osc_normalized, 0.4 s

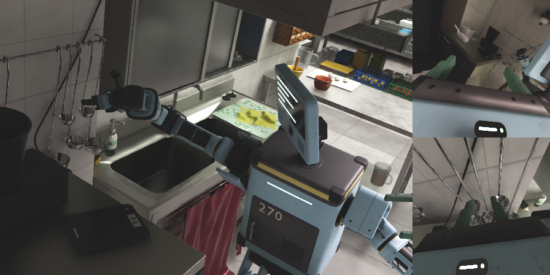R 331 -735 182, 6 -92 -40, -100 -7 1, 42. L 274 346 257, 63 -77 -7, -74 -63 26, 110. Camera 1466 417 936, -77 -44 -46, -56 81 17

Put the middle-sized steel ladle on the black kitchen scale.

[0.020, -0.342, -0.071, -0.032, -0.001, -0.071, 0.36, 0.000, 0.000, 0.000, 0.000, 0.000, 0.000, -1.00]
